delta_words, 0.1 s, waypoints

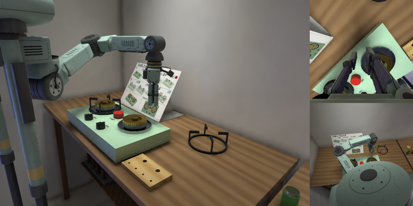R 1 279 886, 0 100 -1, -7 -1 -100, 22. Base. Camera 445, 1 31 95, 100 -3 0

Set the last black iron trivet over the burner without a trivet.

R right 95 down 7 near 44 cw 1 tipright 1 B500500500
